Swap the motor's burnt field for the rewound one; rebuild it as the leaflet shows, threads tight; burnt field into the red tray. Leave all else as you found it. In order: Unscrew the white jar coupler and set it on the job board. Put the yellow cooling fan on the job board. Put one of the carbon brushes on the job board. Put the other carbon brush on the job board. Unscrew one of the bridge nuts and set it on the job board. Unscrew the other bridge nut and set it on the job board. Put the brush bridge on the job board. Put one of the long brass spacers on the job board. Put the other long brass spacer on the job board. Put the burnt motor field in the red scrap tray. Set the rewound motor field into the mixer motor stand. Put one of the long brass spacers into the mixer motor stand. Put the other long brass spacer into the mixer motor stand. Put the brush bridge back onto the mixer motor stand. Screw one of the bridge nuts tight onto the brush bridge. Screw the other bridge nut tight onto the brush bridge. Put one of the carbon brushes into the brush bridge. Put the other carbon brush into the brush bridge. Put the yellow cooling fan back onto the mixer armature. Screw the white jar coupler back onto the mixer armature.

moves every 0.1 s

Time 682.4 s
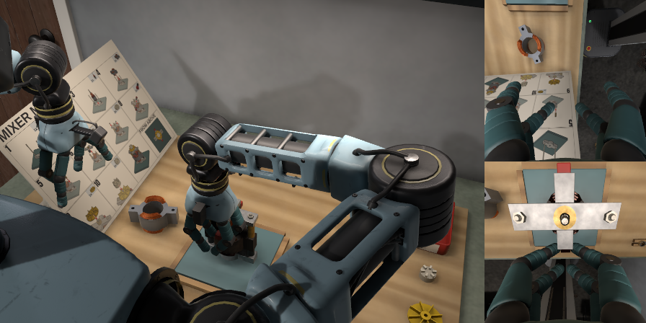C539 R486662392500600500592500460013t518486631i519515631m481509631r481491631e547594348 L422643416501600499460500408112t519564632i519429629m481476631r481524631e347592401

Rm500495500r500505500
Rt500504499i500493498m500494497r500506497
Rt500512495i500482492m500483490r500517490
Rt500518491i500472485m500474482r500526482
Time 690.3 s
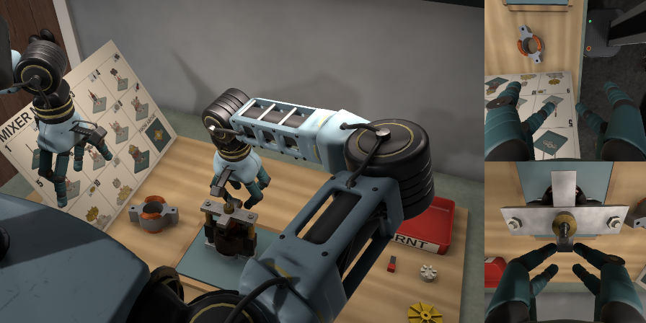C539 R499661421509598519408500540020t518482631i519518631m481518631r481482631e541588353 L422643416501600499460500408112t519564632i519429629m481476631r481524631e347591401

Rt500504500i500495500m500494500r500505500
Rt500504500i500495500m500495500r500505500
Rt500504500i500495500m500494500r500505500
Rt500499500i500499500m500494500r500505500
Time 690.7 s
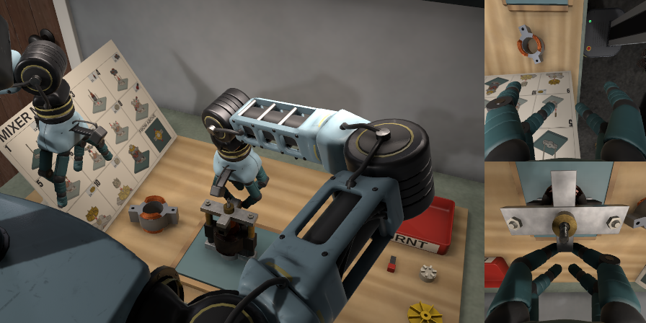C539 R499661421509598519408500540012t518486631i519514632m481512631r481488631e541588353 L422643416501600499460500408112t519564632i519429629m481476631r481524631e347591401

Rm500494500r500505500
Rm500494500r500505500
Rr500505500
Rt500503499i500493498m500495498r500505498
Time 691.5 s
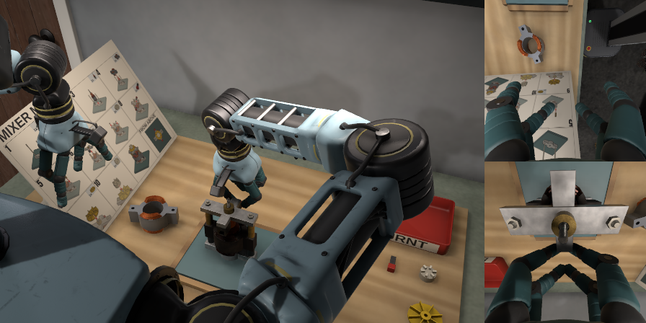C539 R498661421509598519408500540008t518487630i519511630m481504631r481494630e541588353 L422643416501600499460500408112t519564632i519429629m481476631r481524631e347591401

R502499502
R504499506
R506499512
R508500516
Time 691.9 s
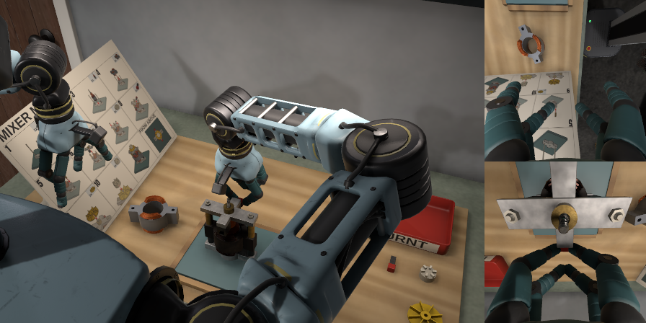C539 R500661423509598519409500540008t518487630i519511630m481504631r481494630e540589354 L422643416501600499460500408112t519564632i519429629m481476631r481524631e347591401

R508500519500500501500
R515499515
R527499507
R543498494
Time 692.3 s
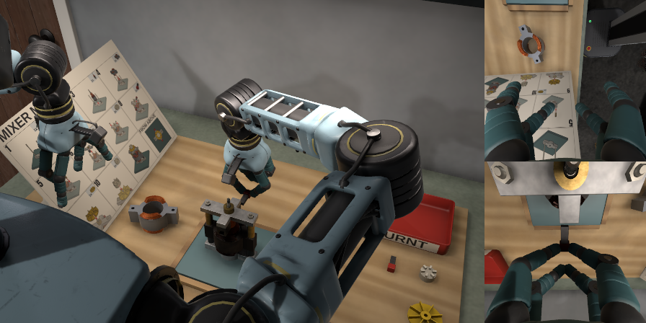C539 R504661429508598519409500540008t518487630i519511630m481504631r481494630e540590354 L422643416501600499460500408112t519564632i519429629m481476631r481524631e347591401

R558499481
R566502469501500499500
R568508461501500499500
R565514455502500499500e535504446
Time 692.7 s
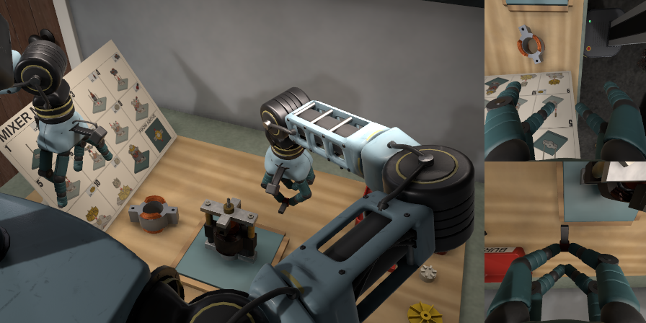C539 R525662421508598520408499540008t518487630i519511630m481504631r481494630e552591341 L422643416501600499460500408112t519564632i519429629m481476631r481524631e347591401

R561520451502500498500
R558524449502500498500
R556526449502500498500
R556526449503500499500
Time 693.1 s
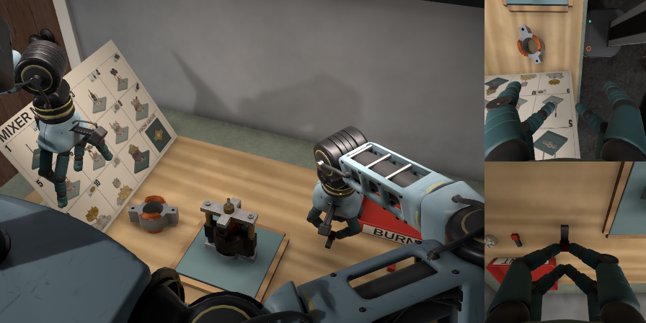C539 R545669404510597523408500540008t518487630i519511630m481504631r481494630e561594321 L422643416501600499460500408112t519564632i519429629m481476631r481524631e347592401

R556526448503500498500
R551528453
R540532462502500498500
R527531474
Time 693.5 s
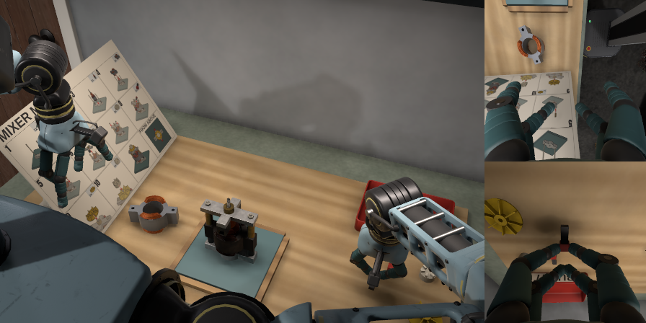C539 R563679389511596526408500540008t518487630i519511630m481504631r481494630e564600303 L422642415501600499460500408112t519564632i519429629m481476631r481524631e347592401

R514527486
R505519494
hold
hold
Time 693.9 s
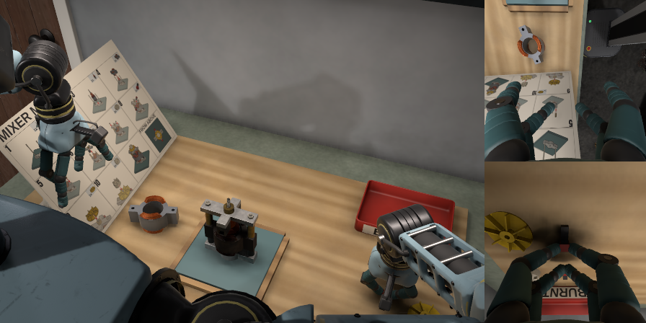C539 R566686385512596527408500540008t518487630i519511630m481504631r481494630e564601301 L422643416501600499460500408112t519564632i519429629m481476631r481524631e347592401

hold
hold
hold
Rt500509496i500484492m500485491r500515492
Rt500499500i500499500m500501500r500501500
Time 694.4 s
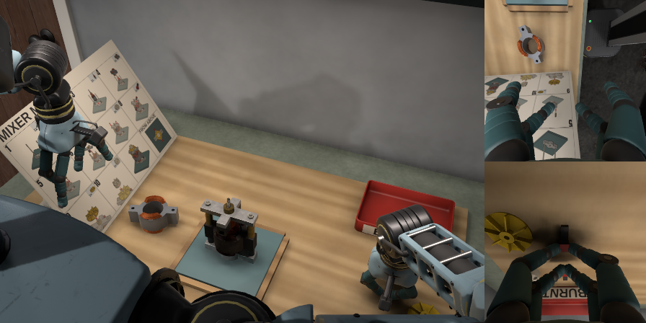C539 R566687385512596527408500540008t518487630i519511630m481504631r481494630e564601301 L422643416501600499460500408112t519564632i519429629m481476631r481524631e347592401

Rt500498500i500502500m500502500r500498500
R499498499t500497500i500505500m500504500r500496500
R499488499t500494500i500508500m500511500r500489500
R499475500t500492500i500509500m500512500r500489500
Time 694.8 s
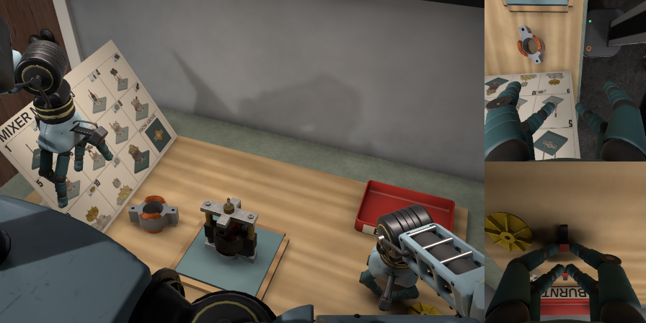C539 R566686385512596527408500540017t518482630i519515630m481510631r481490631e564601301 L422643416501600499460500408112t519564632i519429629m481476631r481524631e347592401

R499466500t500496501i500505500m500510500
R499465499t500501501r500495500
R499474499m500503500
hold
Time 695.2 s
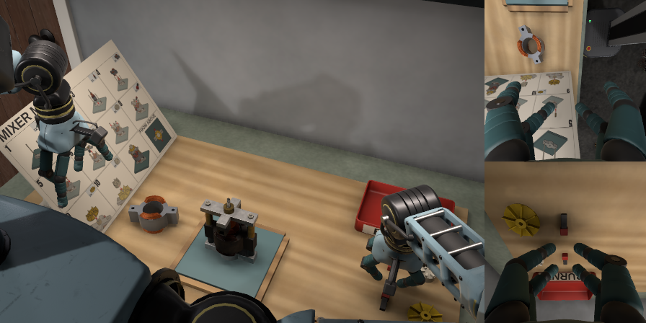C539 R566676385512596527408500540025t518479631i519520631m481519631r481481631e564600297 L422643416501600499460500408112t519564632i519429629m481476631r481524631e347592401

hold
hold
hold
hold
Rt500497501i500502501m500502501r500497501
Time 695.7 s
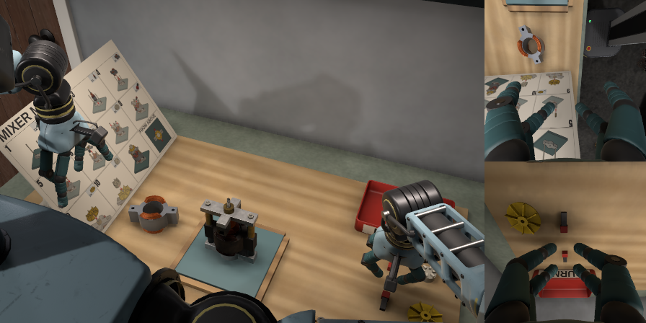C539 R566674385512596527408500540024t518480631i519520631m481520631r481480631e564600297 L422643416501600499460500408112t519564632i519429629m481476631r481524631e347592401

Rt500486503i500513504m500513503r500486504
Rt500470503i500530504m500530503r500470504
Rt500463500i500540500m500540500r500460500
Rt500468497i500535497m500535497r500465497
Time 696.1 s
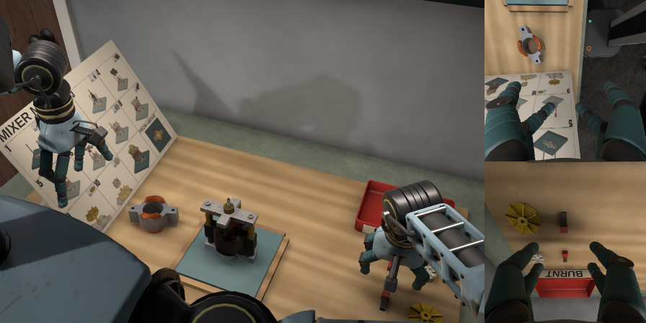C539 R566674385512596527408500540088t518447634i519551635m481551635r481449635e564600297 L422643416501600499460500408112t519564632i519429629m481476631r481524631e347592401

Rr500478496
hold
Rt500497499
hold
R493494502499499500500t500511500i500489500m500489500r500511500e499496506
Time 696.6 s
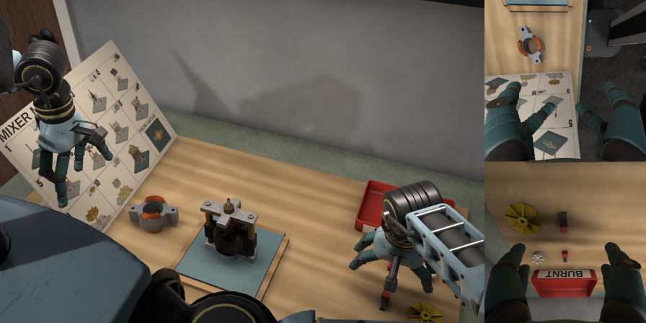C539 R566674385512596527408500540112t518434631i519566631m481566631r481434632e564600297 L422643416501600499460500408112t519564632i519429629m481476631r481524631e347592401

R480485506498497500500t500512500e501492512 Le501498500
R465474512496495500500t500511499i500489499m500489499r500510499
R451465517495493500500t500510499i500490499m500490499r500509499
R443460519494492500500t500511497i500490499m500489499r500510499
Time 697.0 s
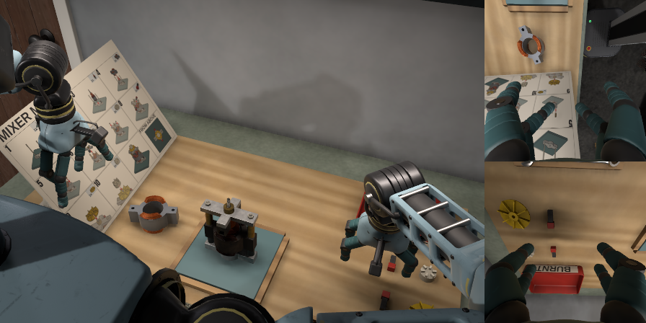C539 R557667389511597524407501535088t518448631i519553631m481553631r481447631e564597302 L422642416501600499460500408112t519564632i519429629m481476631r481524631e347591401

R439457521493491501500t500513491i500488494m500488494r500511496
R437458521493491501500t500516485i500487488m500487488r500512490e492476546
R435461522493490501500t500515484i500482483m500483483r500516484e487474551
R432468523493489501500t500512488i500486485m500486485r500515484
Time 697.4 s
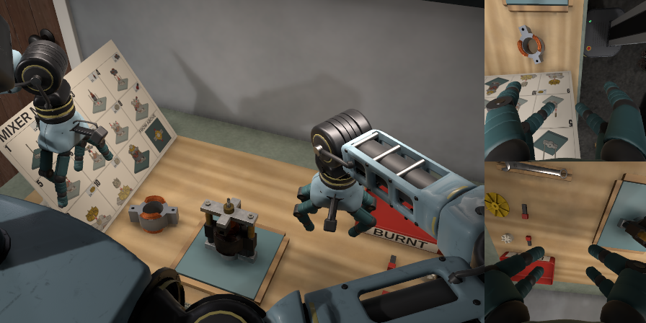C539 R536653396508598517403503525053t518468617i519536621m481536621r481462623e562590317 L422643416501600499460500408112t519564632i519429629m481476631r481524631e347591401

R429478524493489502500t500509492i500489488m500489488r500512487
R427487525493489502500t500508496i500492493m500492493r500509491
R425495525493489503500t500509498i500492496m500492496r500508495
R425498525493489503500t500508499i500490498m500490498r500509497
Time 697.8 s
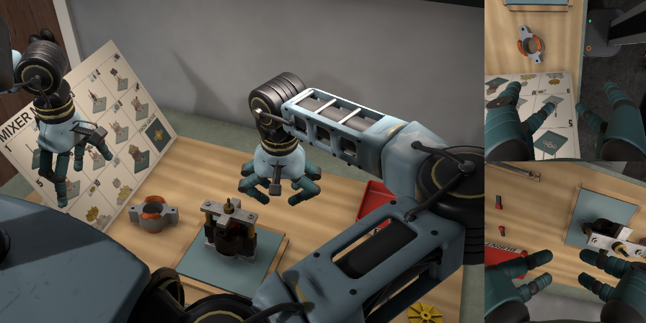C539 R513648405505599509401504513029t518479609i519524610m481524610r481475610e553584337 L422643416501600499460500408112t519564632i519429629m481476631r481524631e347591401

R425499525493488503500m500489499r500510499e454497556
R429500523494489503500t500505500m500495500r500505500e452499550
R437500521495490503500i500495500m500495500r500505500
R453500515497493503500t500501499i500498499m500499499r500501499
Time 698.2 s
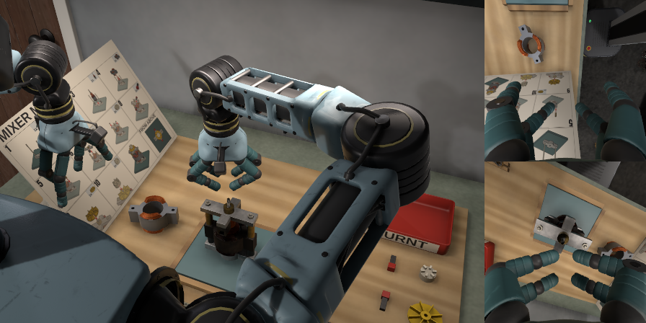C539 R489648413502600501400502500014t518486609i519516609m481515609r481483609e537583355 L422643416501600499460500408112t519564632i519429629m481476631r481524631e347591401

R473500508t500504497i500493496m500493496r500507496
R489500503500498502500t500502499i500498499m500498499r500502499
R498500500t500504498i500494497m500494497r500506497
Rt500498502i500502502m500502502r500498502
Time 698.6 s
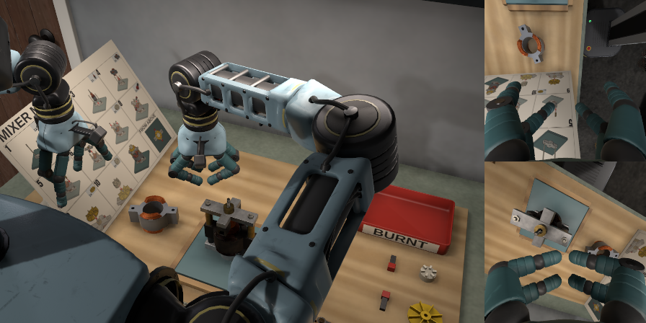C539 R482648416500600500400500496007t518489607i519512607m481511607r481488607e532584359 L422643416501600499460500408112t519564632i519429629m481476631r481524631e347591401

Rt500498502i500501502m500502502r500499502
hold
Ri500501501
R501505499
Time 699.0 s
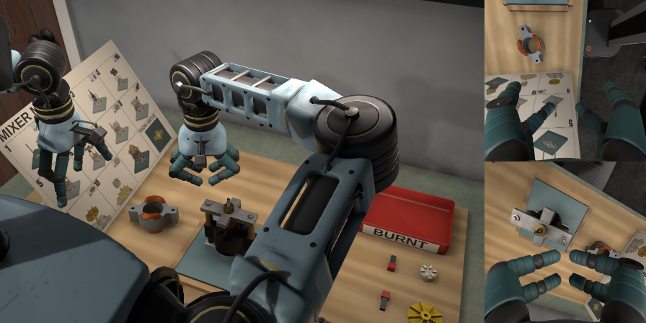C539 R482648416500600500400500496010t518487609i519512609m481513609r481487609e532584359 L422643416501600499460500408112t519564632i519429629m481476631r481524631e347591401

R501513498
R501521498
R501525499
R501524499
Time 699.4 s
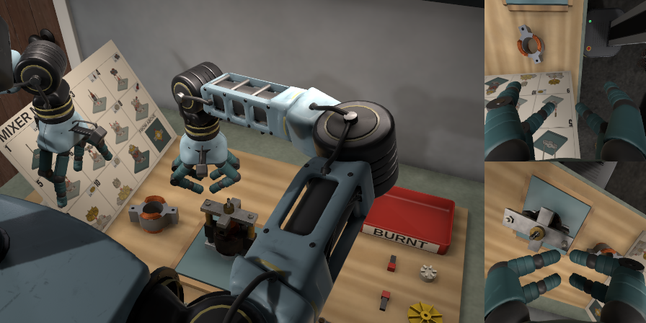C539 R482654416500600500400500496010t518487609i519513609m481513609r481487609e533587359 L422643416501600499460500408112t519564632i519429629m481476631r481524631e347591401

R500521499
R500514499
R500508498
hold
